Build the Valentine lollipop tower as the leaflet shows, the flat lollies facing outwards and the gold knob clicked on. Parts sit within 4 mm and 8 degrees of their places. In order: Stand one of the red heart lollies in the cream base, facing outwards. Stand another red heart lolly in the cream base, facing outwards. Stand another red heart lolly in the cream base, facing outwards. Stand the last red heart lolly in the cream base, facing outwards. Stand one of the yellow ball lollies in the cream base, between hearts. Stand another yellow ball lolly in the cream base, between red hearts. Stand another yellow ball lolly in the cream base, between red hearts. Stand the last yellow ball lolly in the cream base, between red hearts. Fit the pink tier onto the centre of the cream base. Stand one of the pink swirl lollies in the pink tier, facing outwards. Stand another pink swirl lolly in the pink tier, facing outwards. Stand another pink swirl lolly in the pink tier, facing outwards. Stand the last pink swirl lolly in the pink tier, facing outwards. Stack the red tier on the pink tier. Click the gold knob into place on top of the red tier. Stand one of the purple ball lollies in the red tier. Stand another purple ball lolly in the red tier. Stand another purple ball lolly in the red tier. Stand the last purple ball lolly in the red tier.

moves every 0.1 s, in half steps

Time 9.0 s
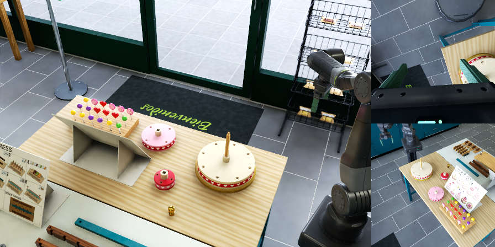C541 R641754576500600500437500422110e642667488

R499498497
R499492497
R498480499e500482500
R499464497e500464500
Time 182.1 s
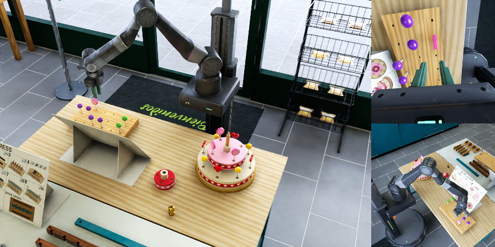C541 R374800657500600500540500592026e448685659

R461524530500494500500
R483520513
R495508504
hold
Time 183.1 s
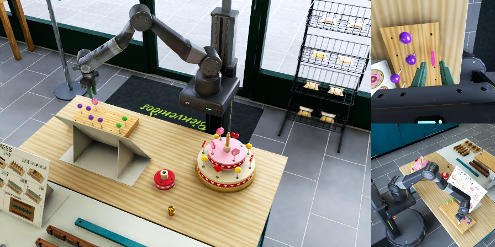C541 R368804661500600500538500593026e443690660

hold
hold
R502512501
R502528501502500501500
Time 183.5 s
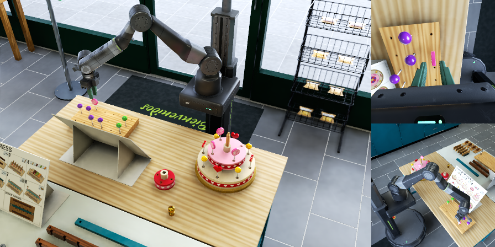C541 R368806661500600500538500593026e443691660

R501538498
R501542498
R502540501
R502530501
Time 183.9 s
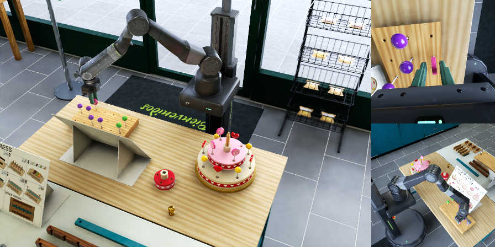C541 R368815660500600501538499593026e439696659

R503516499
hold
hold
R502496501499500502474
hold
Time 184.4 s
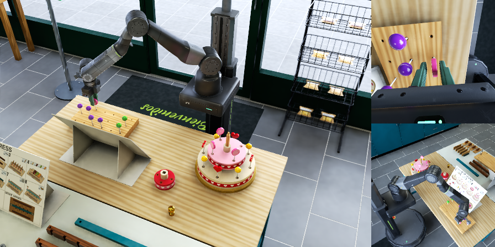C541 R368817660500600501538499593026e439697659

R503498502500500500500
hold
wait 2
R502496501
R502482501
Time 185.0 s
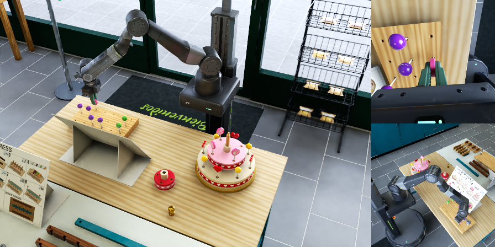C541 R368816660500600501538500593008e439697659

R503464499
R505448499
R515444495
R542452481501504498500
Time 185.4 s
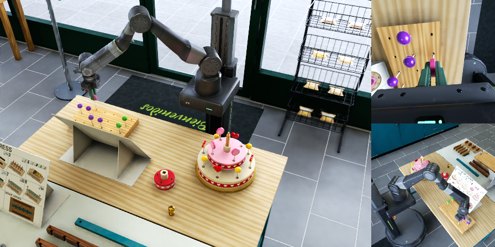C541 R369807660499600501538500593008e443691659

R569464467501510498500
R588472457500512500500
R596472453500512500500
R598472454500512500500
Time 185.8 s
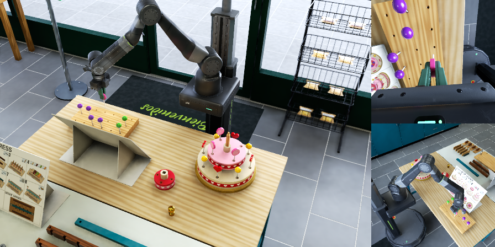C541 R386800651499600501545499589008e455679655

R598474454500512500500
R598474454501512498500
R597472451499512497500
R597472451499512497500
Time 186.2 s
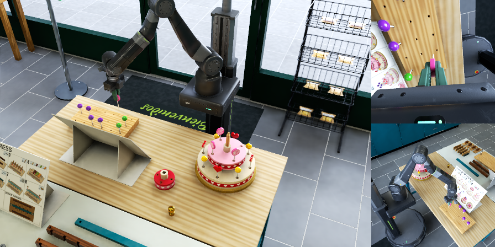C541 R407795640500600502553499585008e471669652

R598474454500512500500
R598474454500512500500
R599474452501512498500
R597474451499512497500
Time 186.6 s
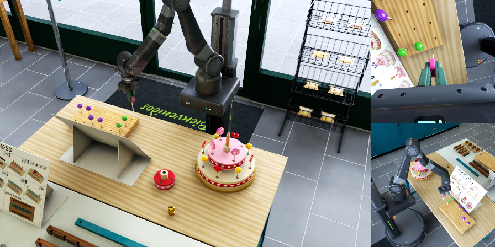C541 R428789630500600502561498579008e486662650

R597474451498512499500
R597472451500512500500
R597472451501512498500
R597474451499512497500
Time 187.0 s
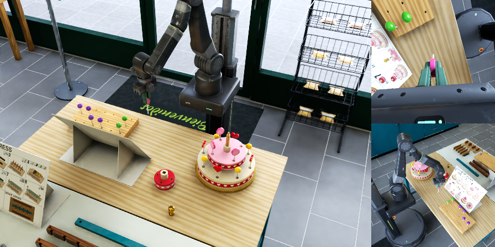C541 R449784619500600503568498574008e501657652

R596474453499512497500
R596474453500512500500
R597474451500512500500
R597474451498510499500
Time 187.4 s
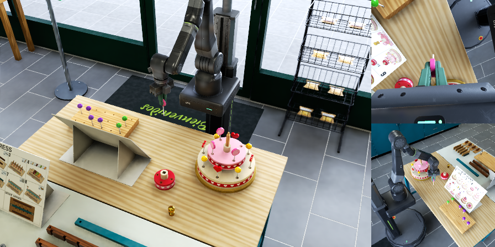C541 R470778609500600503574498567008e513654656

R597474451499510497500
R597472451501510498500
R595472450500510500500
R595474450498510499500
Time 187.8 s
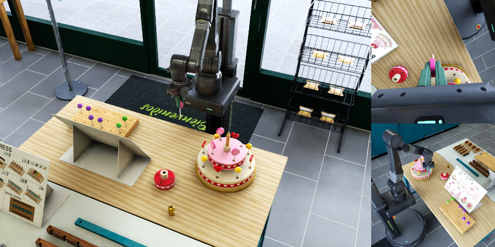C541 R490773598499600503579499561008e521653659

R595474450499510497500
R595474450501510498500
R597474451500510500500
R598474449500512500500
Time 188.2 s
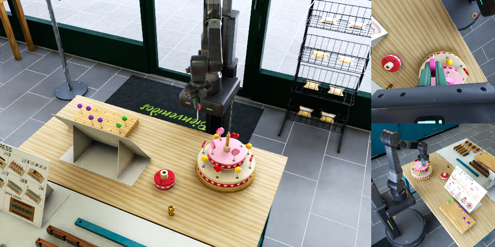C541 R511767588499600503584499555008e525653658

R596472448500512500500
R595474450501510498500
R595474450499510497500
R595478450498510499500
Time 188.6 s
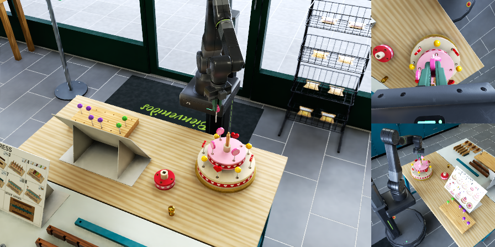C541 R529762579499600504587499549008e530654653

R598484449500510500500
R595504450501510498500
R588526455501510498500
R567556466500510500500
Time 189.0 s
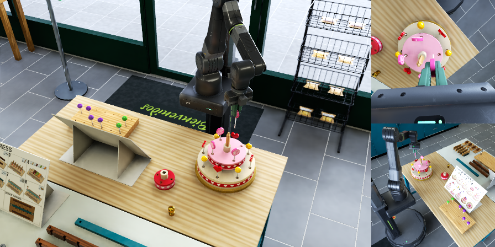C541 R550761568499600504591499542008e539658643

R544576477500510500500
R523570488
R509548496498504499500
R503522499
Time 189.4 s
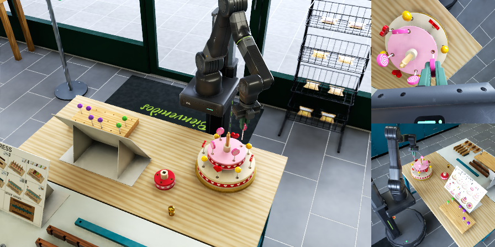C541 R559777563499600505593500536008e545663633

hold
hold
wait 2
R496500502
R493500503
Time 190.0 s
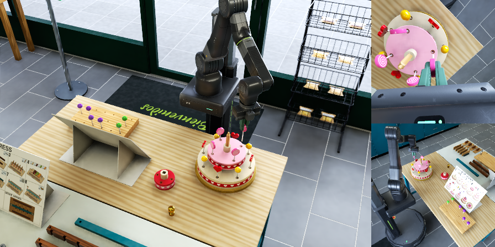C541 R559778563499600504593500535008e545663633

hold
hold
hold
R498512503
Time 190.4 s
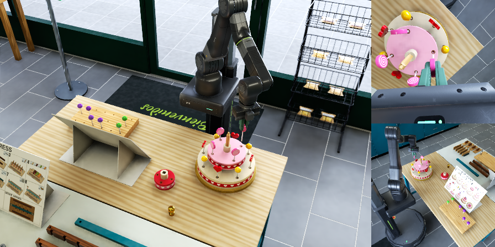C541 R559778563499600504593500535008e545663633

R498526503498500499500
R499530502
R499526502
R499524502
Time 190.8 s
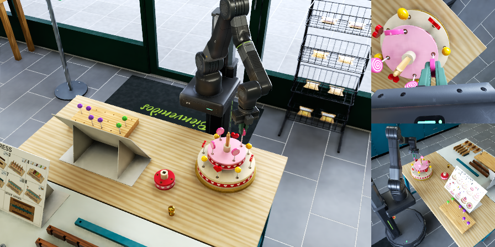C541 R559784563499600504594500535008e546664630

R499524502
R499524502
R499524502
R499524502
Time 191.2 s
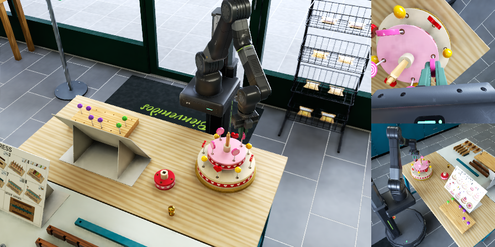C541 R559789563499600504594500535008e547666627

R498522503
R499512502
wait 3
R498498503500500500518
hold
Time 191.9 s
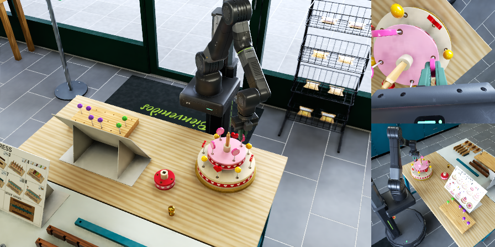C541 R559792563499600504594500535008e548668625

hold
hold
hold
hold
